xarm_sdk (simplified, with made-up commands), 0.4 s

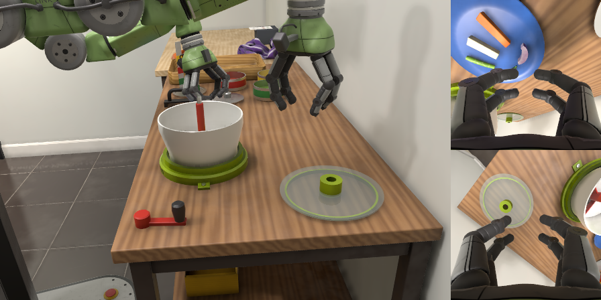R 587 -287 169, 1 0 -100, -59 81 0, 46, tips 18 -31 147, 18 31 147, -18 31 146, -18 -31 146. L 520 103 60, 18 -29 -94, 91 42 5, 22, tips 18 19 130, 18 -19 131, -18 -19 130, -18 19 131. Base. Camera 264 -887 410, 25 86 -44, 95 -30 -5
right.set_servo_cartesian([587.5, -286.8, 169.1, -179.9, 0.3, -144.1])
right.set_gripper_position(311)
right.move_thumb(18.4, -31.2, 146.5)
right.move_index(18.4, 30.9, 146.6)
right.move_middle(-18.4, 30.5, 146.2)
right.move_ring(-18.4, -30.5, 146.2)
left.set_servo_cartesian([519.7, 103.1, 59.6, 177.2, 19.7, 113.6])
left.set_gripper_position(147)
left.move_thumb(18.4, 19.0, 130.5)
left.move_index(18.4, -18.8, 130.6)
left.move_middle(-18.4, -18.9, 130.4)
left.move_ring(-18.4, 18.8, 130.7)
base.move(0.0, 0.0, 0.0)

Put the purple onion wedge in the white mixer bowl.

right.set_servo_cartesian([588.3, -286.7, 168.4, -179.8, 0.3, -144.1])
right.set_gripper_position(310)
right.move_thumb(18.4, -31.3, 146.5)
right.move_index(18.4, 30.6, 146.5)
right.move_middle(-18.4, 30.2, 146.2)
right.move_ring(-18.4, -30.2, 146.2)
left.set_servo_cartesian([519.6, 104.0, 29.8, 176.8, 20.2, 118.6])
left.set_gripper_position(148)
left.move_thumb(18.4, 18.9, 130.6)
left.move_index(18.4, -18.8, 130.3)
left.move_middle(-18.4, -19.0, 130.1)
left.move_ring(-18.4, 18.8, 130.3)
